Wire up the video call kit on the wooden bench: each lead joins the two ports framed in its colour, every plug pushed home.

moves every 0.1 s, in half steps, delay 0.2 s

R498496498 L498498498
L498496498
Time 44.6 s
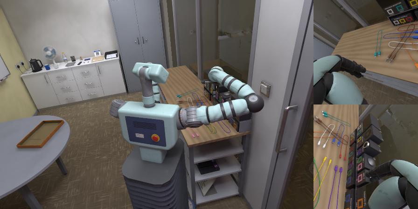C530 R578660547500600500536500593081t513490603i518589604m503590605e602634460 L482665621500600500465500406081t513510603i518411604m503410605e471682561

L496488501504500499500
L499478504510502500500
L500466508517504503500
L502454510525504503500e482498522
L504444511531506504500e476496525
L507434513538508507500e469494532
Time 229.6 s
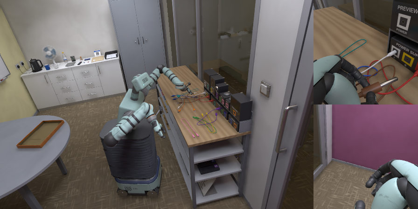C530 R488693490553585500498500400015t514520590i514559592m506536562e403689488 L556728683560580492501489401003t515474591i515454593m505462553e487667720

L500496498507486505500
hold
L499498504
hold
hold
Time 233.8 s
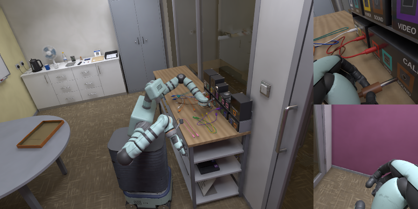C530 R516693449553585500499501400015t514520590i514559592m506536562e431689448 L592746642555583510518500402003t515474591i515454593m505462553e530675662

hold
L505498503498500502500
L511500504499502506500
L511498504
L509496504500500502500
L507496503
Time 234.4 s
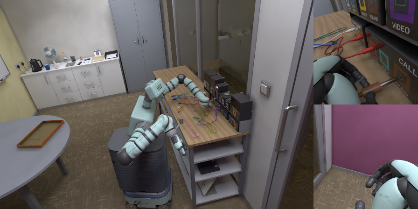C530 R516693449553585500499501400015t514520590i514559592m506536562e431689448 L594747642553584509517500402003t515474591i515454593m505462553e530675662

L505498503
hold
L500496502
hold
hold
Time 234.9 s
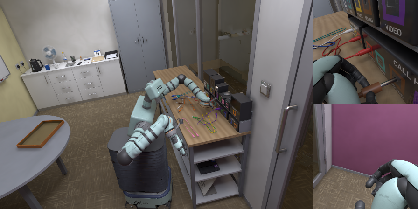C530 R516693449553585500499501400015t514520590i514559592m506536562e431689448 L595747642552585510517500402003t515474591i515454593m505462553e531676661

L502498502500500498500
L506498501
L508496500499500496500
L511496502501500496500
L513498504501500496500
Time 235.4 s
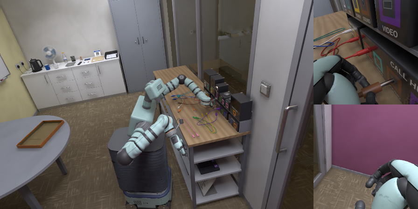C530 R516693449553585500499501400015t514520590i514559592m506536562e431689448 L597746642553584510518500402003t515474591i515454593m505462553e531676661

L515498503
L515498503
L514496501
L514496501
L516498501
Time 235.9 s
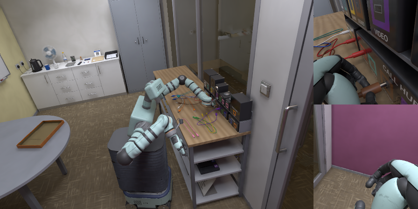C530 R516693449553585500499501400015t514520590i514559592m506536562e431689448 L600746643555583510518500402003t515474591i515454593m505462553e532678660

L516498499
L516498499
L516496501
L516496501500502498500
L516498499
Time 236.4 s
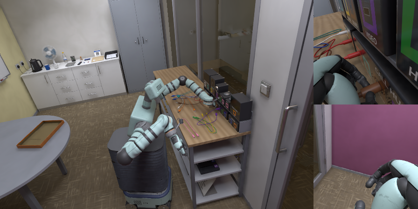C530 R516693449553585500499501400015t514520590i514559592m506536562e431689448 L603746643555583510518500402003t515473591i515454593m505462553e533679658

hold
hold
L510498500t504481489i505520485
L506498501t501493497i501508496
L502498502t500501500i500500501
L496496503t500502500i500499500
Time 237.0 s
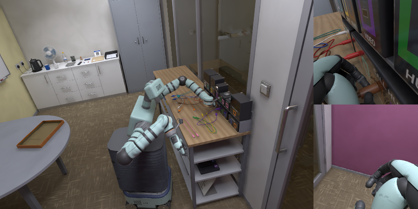C530 R516693449553585500499501400015t514520590i514559592m506536562e432689448 L603746643556582510518500402003t513473590i515453594m505462553e533679658

L492494501t501502500i500499499
L490488500t501503500i500499499
L486484499t500505500i499494499m500500501
L484482499t500509500i499488498m500501504
L480478500t499512501i498485498m500502506
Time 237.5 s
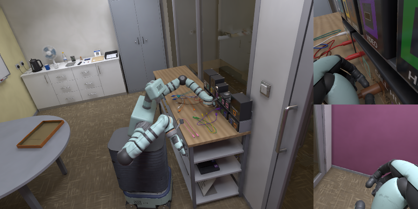C530 R516693449553585500499501400015t514520590i514559592m506536562e431689448 L602745642556582510517500402008t513476590i515450594m505462553e532678659

L473472497t499515504i498484499m500501506
L467466496t500512506i499486504m500500505
L460460495t500507504
L452456493t500502501i500496503m500500502
L442452493t500500499
